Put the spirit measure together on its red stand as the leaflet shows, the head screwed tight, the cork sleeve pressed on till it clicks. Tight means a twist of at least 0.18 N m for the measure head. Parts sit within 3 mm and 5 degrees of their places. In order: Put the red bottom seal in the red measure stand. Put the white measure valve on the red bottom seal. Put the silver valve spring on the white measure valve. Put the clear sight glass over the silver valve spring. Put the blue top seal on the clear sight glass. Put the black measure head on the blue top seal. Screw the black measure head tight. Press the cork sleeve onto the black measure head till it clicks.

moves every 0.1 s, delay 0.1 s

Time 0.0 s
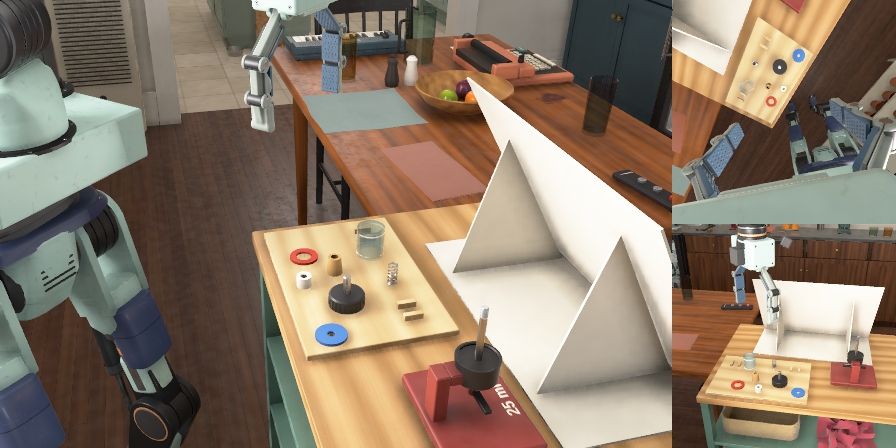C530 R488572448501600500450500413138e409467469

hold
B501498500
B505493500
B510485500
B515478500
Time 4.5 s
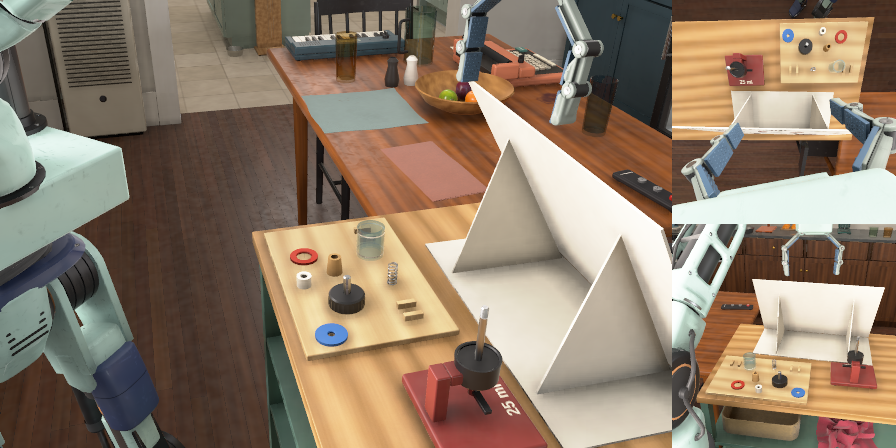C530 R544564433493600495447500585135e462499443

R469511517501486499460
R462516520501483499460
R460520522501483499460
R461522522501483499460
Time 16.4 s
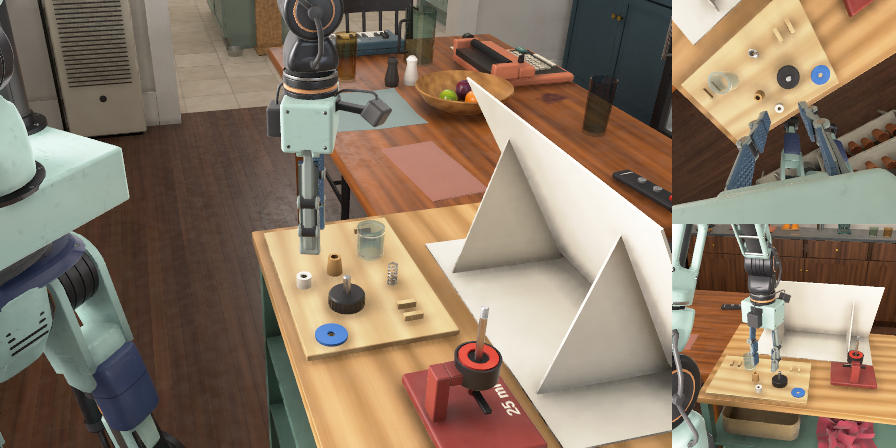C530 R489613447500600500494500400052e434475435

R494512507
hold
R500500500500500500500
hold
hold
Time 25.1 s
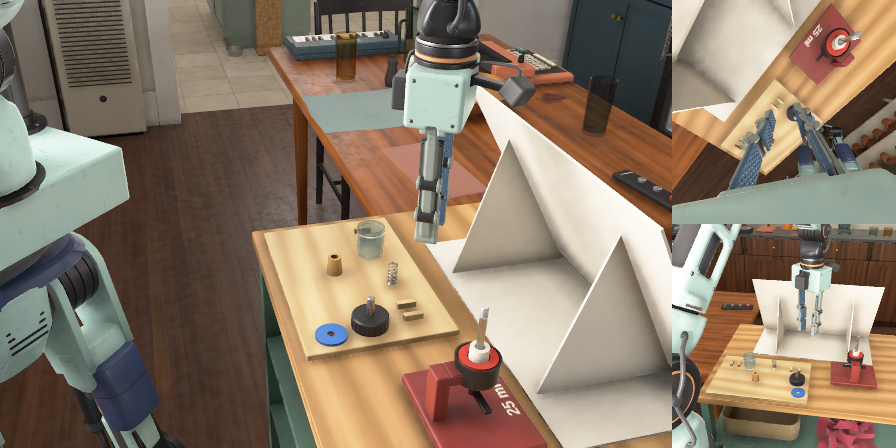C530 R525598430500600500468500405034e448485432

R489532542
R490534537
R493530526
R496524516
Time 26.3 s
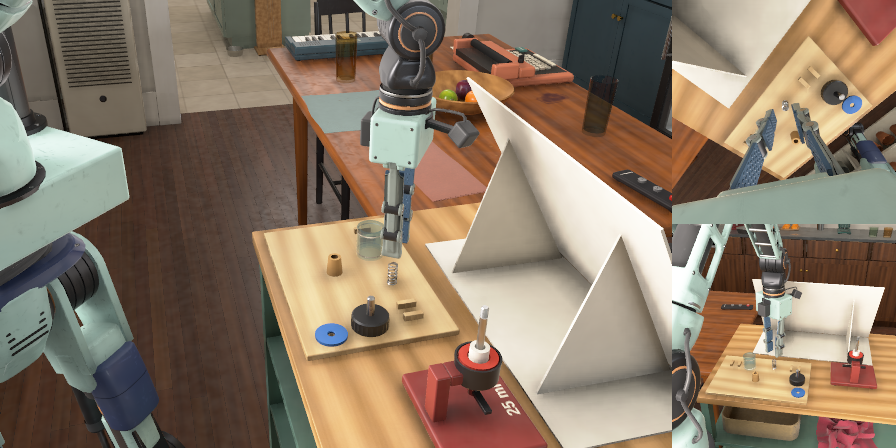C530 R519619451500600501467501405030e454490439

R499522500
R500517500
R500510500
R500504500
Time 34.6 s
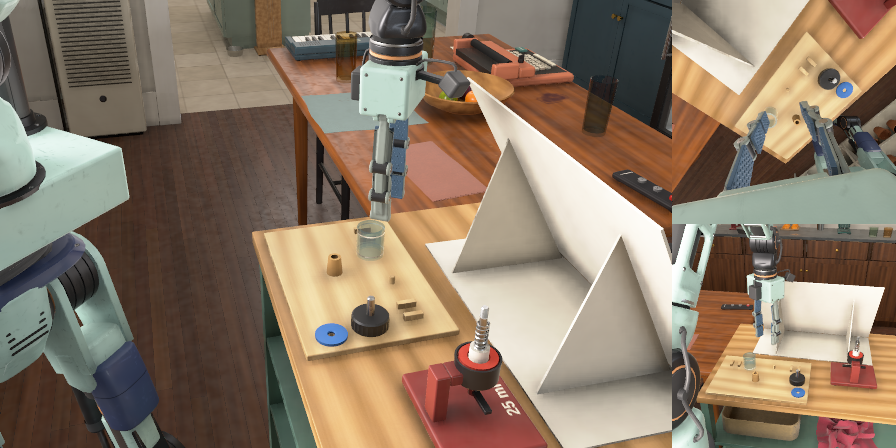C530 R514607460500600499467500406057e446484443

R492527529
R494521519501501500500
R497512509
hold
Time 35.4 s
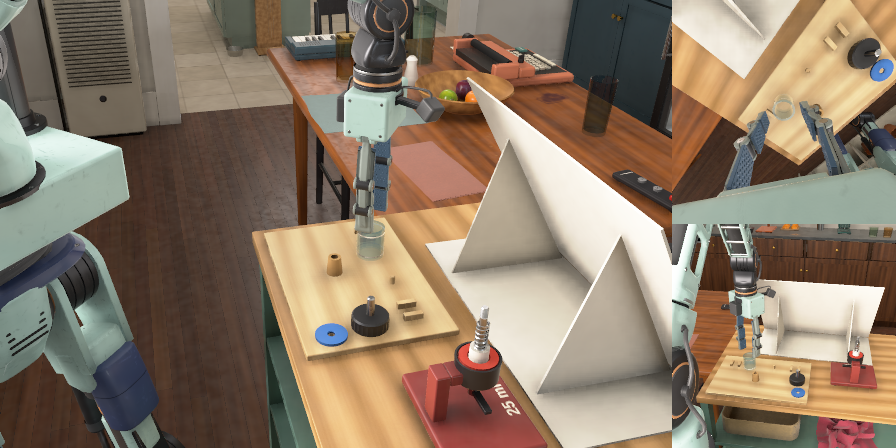C530 R512617469500600500466500406057e450487448

R500520501
R500520501
R500514500
R499507499
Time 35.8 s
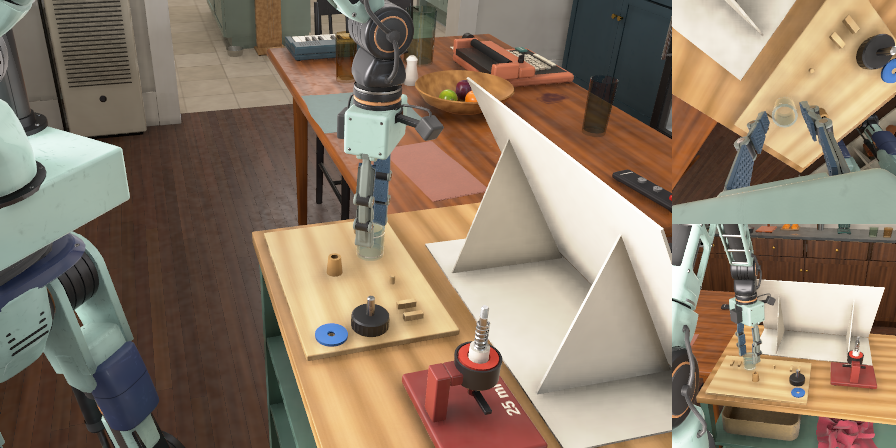C530 R511625469500600500466500406057e454491449

R500502500
R500500500
hold
R500500500500500500479
hold
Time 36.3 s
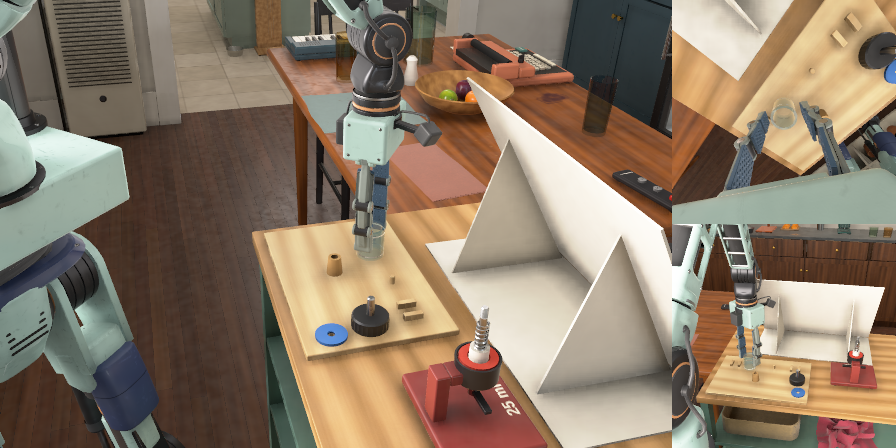C530 R512625469500600500466500406053e454491449

hold
hold
hold
hold
R500499500500500500493
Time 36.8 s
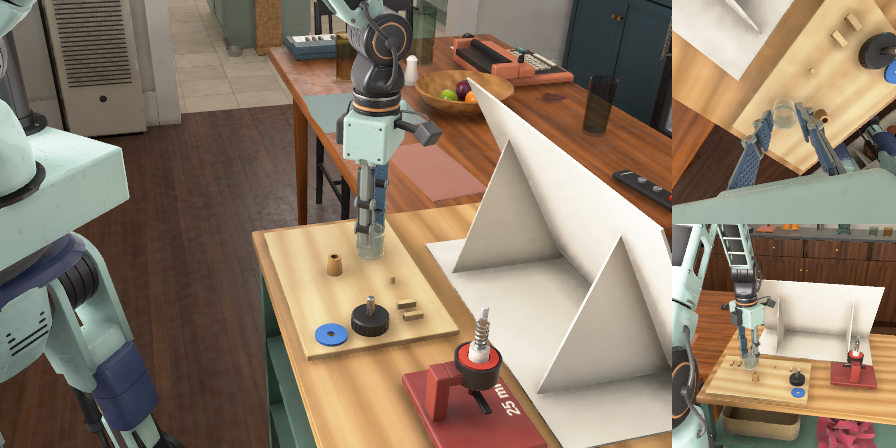C530 R512625469500600500466500406040e454491449

R500492500500500500504
R500483500
R500474500
R500470500
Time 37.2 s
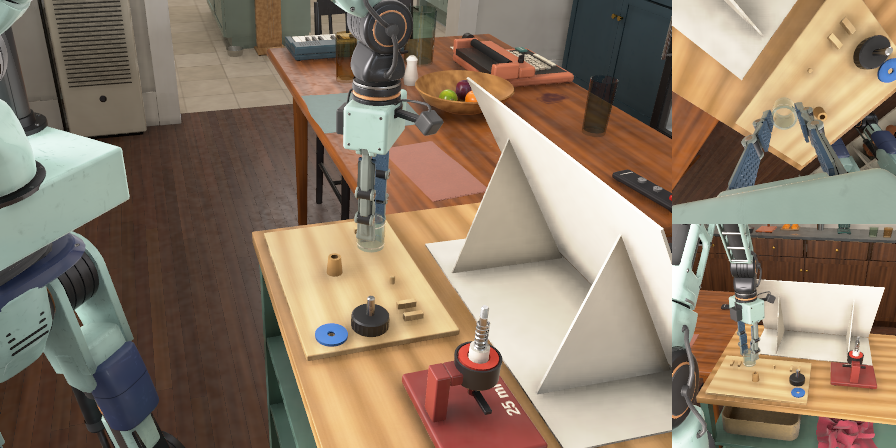C530 R512618469501600500466501406040e450488448

R500474500
R500482500
R500490500
hold
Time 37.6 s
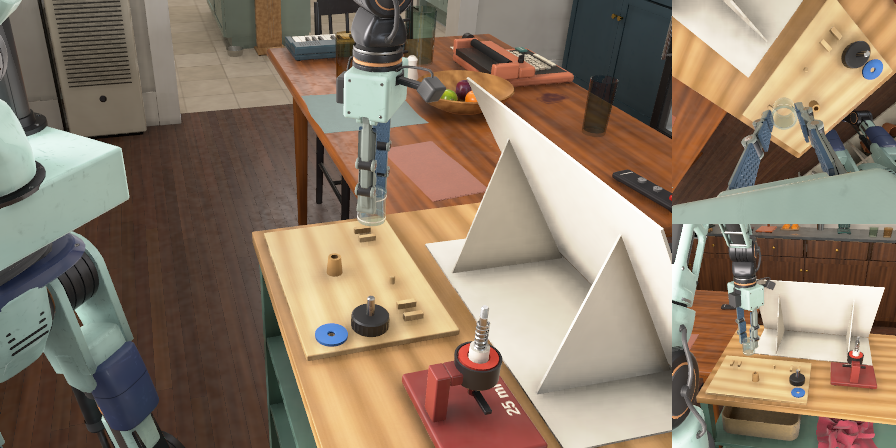C530 R511609469500600500466500406040e446484447

hold
hold
R503492492
R506483483500499500500
R508476472
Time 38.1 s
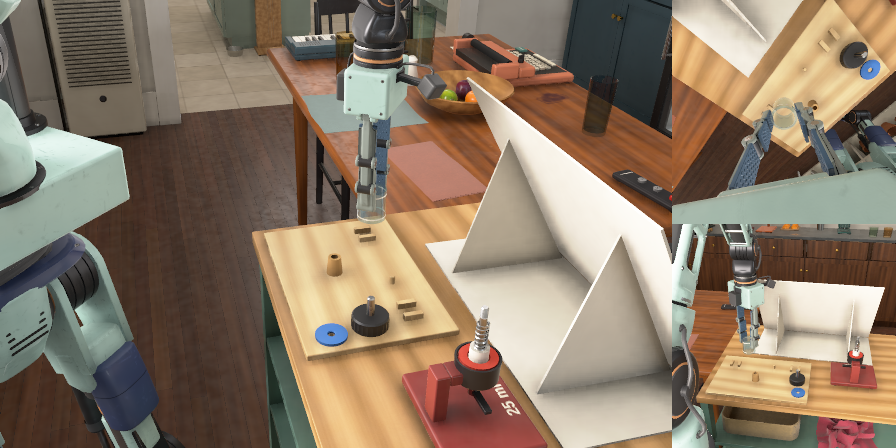C530 R513605466500600500466500406040e445483445

R510474464
R512473458
R513474456
R514477456
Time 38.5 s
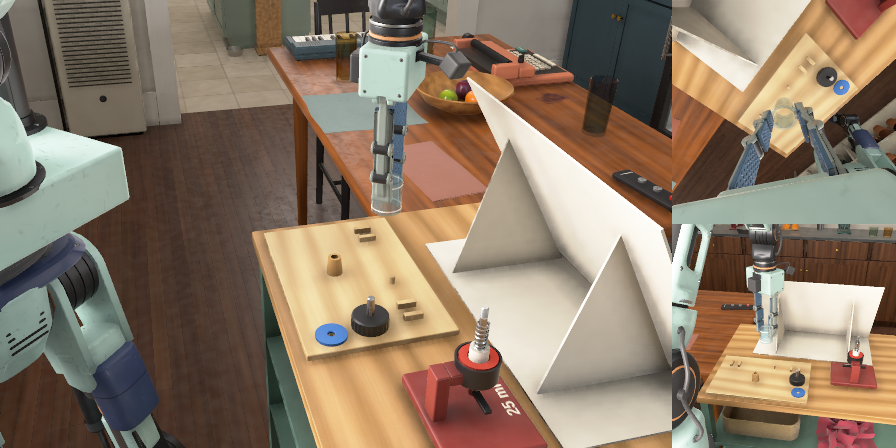C530 R517595451500600501466501406040e442480438

R514478454499499500500
R514480453
R514482453
R515484452
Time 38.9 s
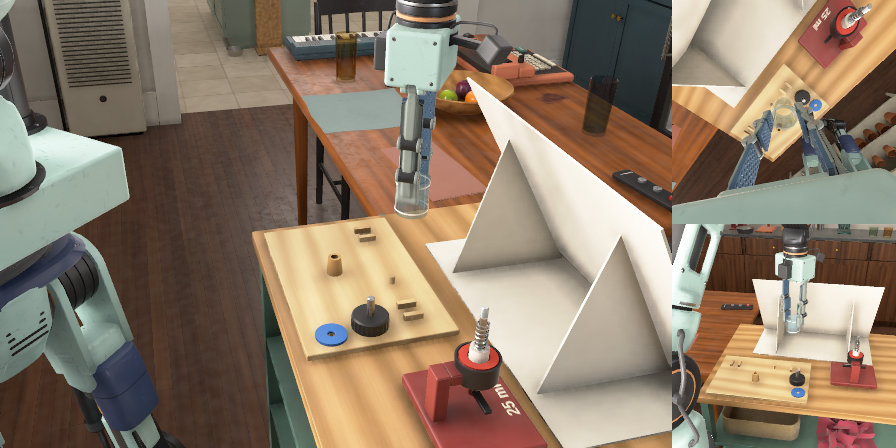C530 R523586431500600500467500405040e443481431

R515487451500499500500
R515490451
R515493451
R515497452
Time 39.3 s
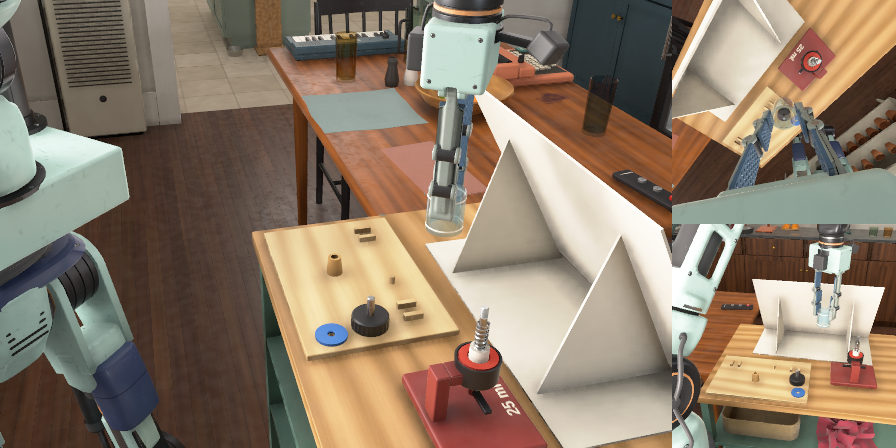C530 R530580409500600501468500405040e448486422

R514502454
R511506464
R508506475
R504504487
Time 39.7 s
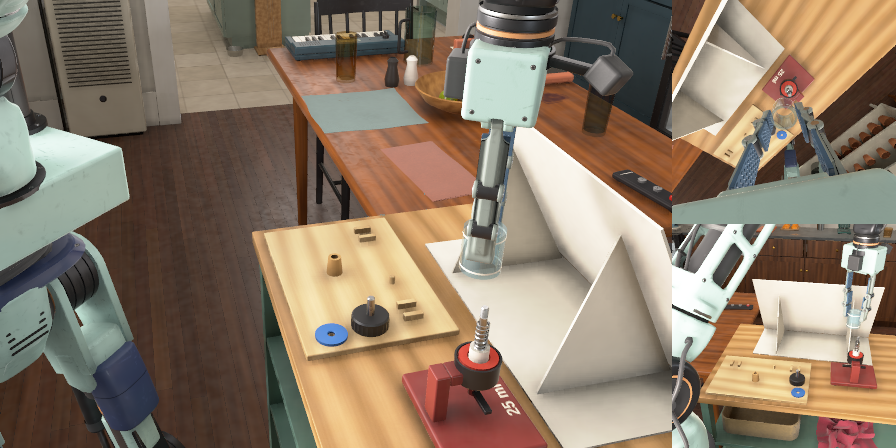C530 R535581391499600501468500405040e453493415

hold
hold
hold
hold
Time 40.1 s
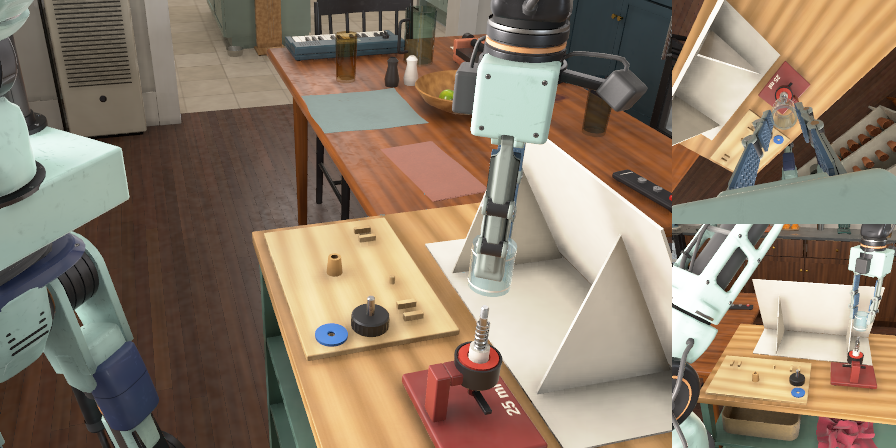C530 R536582389500600500468500405040e453493414

R501511500
R501523500
R500532500
R500533500
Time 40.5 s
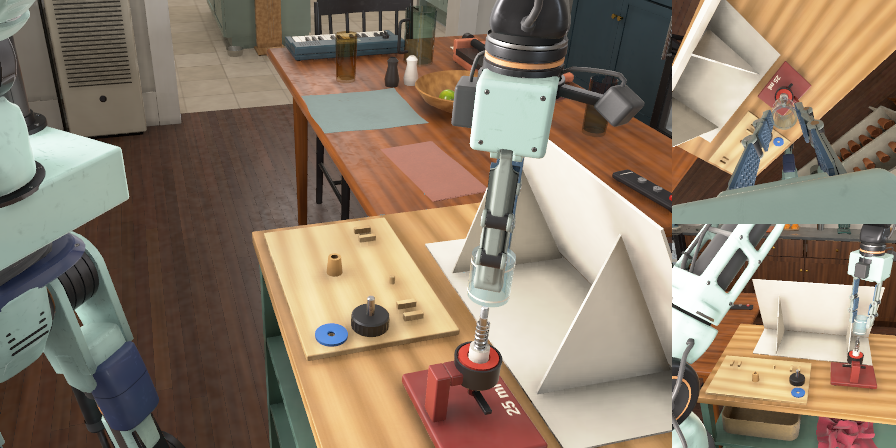C530 R536591389500600500468500405040e455496414

R500532500
R500531500
R500523500
R500514500
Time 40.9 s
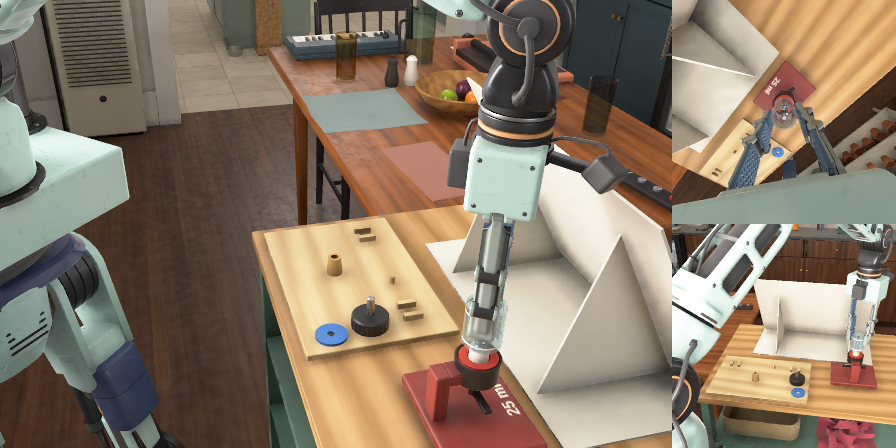C530 R536603389500600500468500405040e458499413

hold
hold
R500502500500499500517
hold
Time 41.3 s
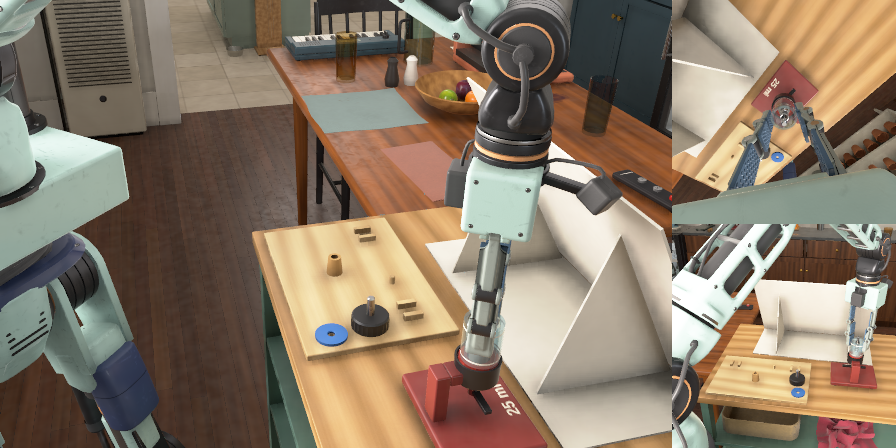C530 R536605389500600500469500405041e459500412

hold
hold
hold
hold
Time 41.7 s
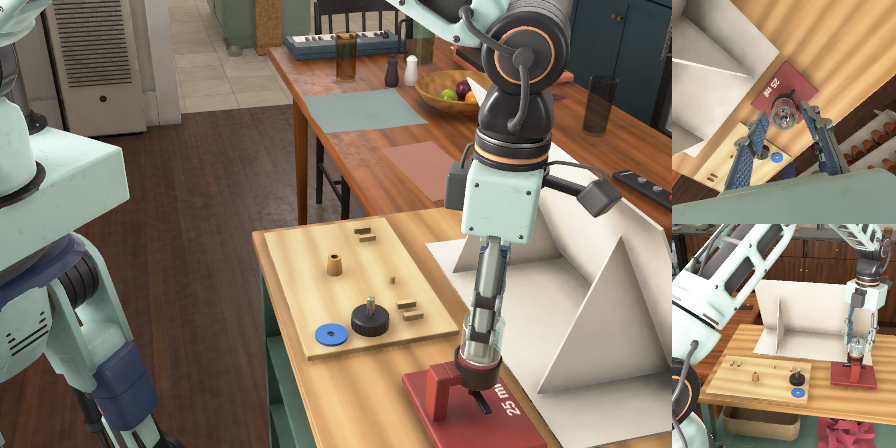C530 R536605389500600500469500405057e459500412

R500488500500498500500
R499476500500496500500
R498467501500494500500
R495466504500493500500
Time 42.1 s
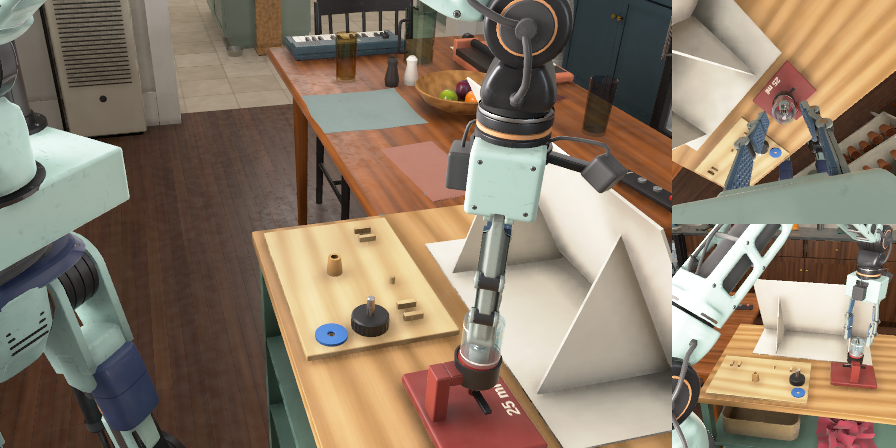C530 R535594389500600500476500403057e456497413

R484474514500492500500
R471487524500492500500
R464499530500492500500
R463509531500492501500
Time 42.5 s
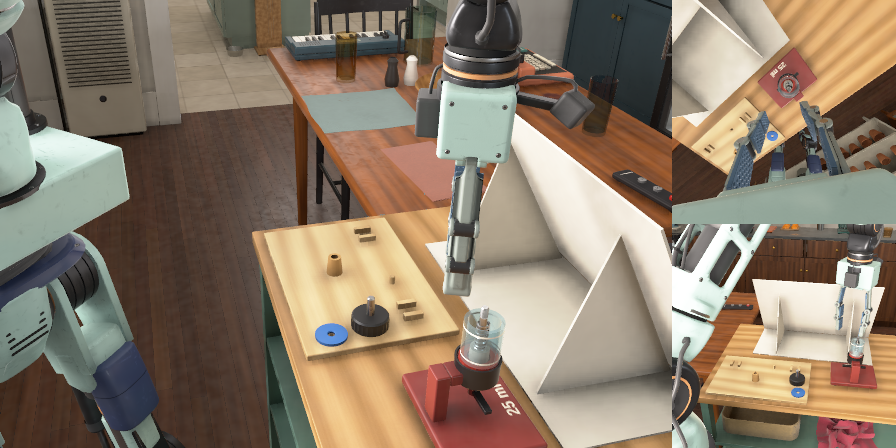C530 R522590400501600500488500401057e445485418

R464517531500492501500
R465521530501492501500
R466525528501492501500
R468530526500492500500
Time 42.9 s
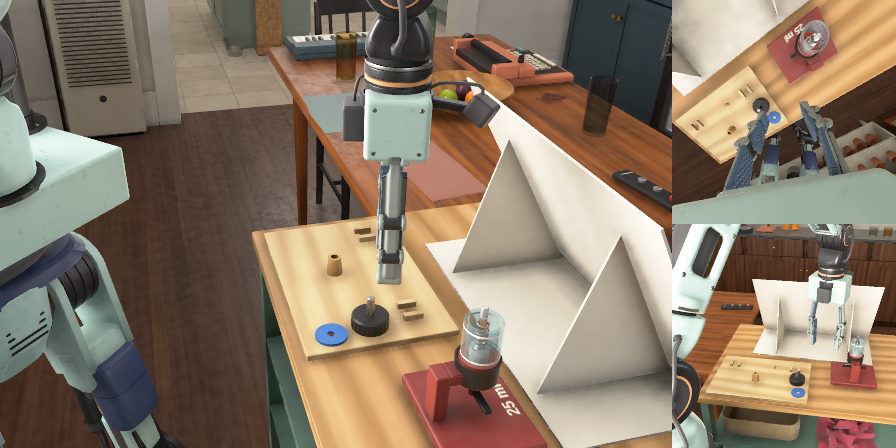C530 R509599411501600500499500400057e437479422

R472534524500492500500
R476536521500492501500
R483531514500494501500
R490523508501496500500
